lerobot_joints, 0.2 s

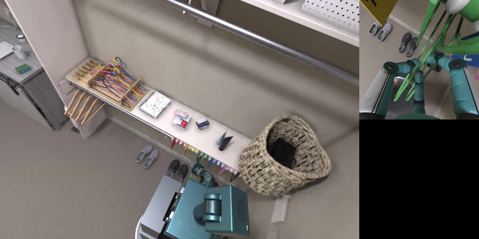R joints -89 9 78 54 -66 66, -12 464 844, -13 50 -85, 99 0 -16, 20, tips 0 -6 151, 21 12 152, -21 12 152. Torso joints 777. Base. Camera -93 -161 2320, -12 54 -83, 90 41 14
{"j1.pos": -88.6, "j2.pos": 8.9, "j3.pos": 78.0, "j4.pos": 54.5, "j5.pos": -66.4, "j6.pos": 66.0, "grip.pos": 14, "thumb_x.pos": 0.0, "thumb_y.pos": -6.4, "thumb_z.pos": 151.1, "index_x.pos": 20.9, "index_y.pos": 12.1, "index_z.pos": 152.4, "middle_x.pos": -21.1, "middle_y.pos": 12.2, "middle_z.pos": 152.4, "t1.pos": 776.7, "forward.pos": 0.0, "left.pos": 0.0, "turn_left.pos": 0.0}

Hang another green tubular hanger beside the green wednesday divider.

{"j1.pos": -88.3, "j2.pos": 13.3, "j3.pos": 70.9, "j4.pos": 56.3, "j5.pos": -64.9, "j6.pos": 63.4, "grip.pos": 4, "thumb_x.pos": 0.0, "thumb_y.pos": 4.3, "thumb_z.pos": 145.3, "index_x.pos": 16.1, "index_y.pos": 9.2, "index_z.pos": 150.5, "middle_x.pos": -17.3, "middle_y.pos": 10.3, "middle_z.pos": 151.2, "t1.pos": 776.7, "forward.pos": 0.1, "left.pos": 0.0, "turn_left.pos": 0.0}
